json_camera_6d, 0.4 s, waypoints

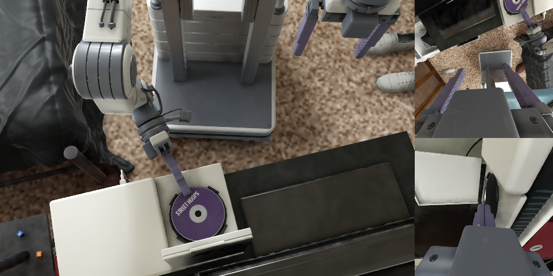R -49 118 939, 47 88 -8, -9 14 99, 0. L 181 -132 616, -1 29 96, -100 -4 0, 80. Camera 1025, 1 -29 -96
{"right": {"position": [-0.049, 0.118, 0.939], "rotation": [-0.877, 0.458, -0.144, -0.087, 0.142, 0.986], "gripper": 0.000}, "left": {"position": [0.181, -0.132, 0.616], "rotation": [-0.042, 0.957, -0.288, -0.999, -0.043, 0.003], "gripper": 0.080}}

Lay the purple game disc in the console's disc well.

{"right": {"position": [-0.049, 0.118, 0.941], "rotation": [-0.877, 0.459, -0.144, -0.088, 0.142, 0.986], "gripper": 0.000}, "left": {"position": [0.181, -0.133, 0.616], "rotation": [-0.042, 0.957, -0.288, -0.999, -0.043, 0.003], "gripper": 0.080}}
